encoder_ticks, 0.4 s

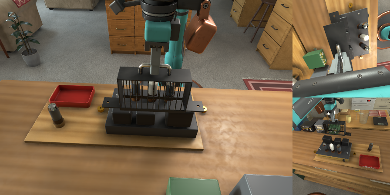R joints 2 9 70 0 101 -101, 727 -21 286, -1 0 -100, -99 -17 1, 9. Base. Camera 1117 36 547, -72 -14 -68, -21 98 2
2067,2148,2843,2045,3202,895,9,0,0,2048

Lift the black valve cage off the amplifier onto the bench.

2051,2237,2803,2046,3149,908,0,0,0,2048
